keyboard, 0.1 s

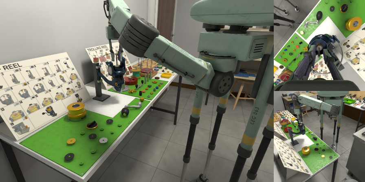R -104 175 819, 0 100 0, -95 0 -32, 23. Base. Camera 431, 0 41 91, 100 -1 0

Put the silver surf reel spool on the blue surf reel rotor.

> a3 r13 s2 e1 z40
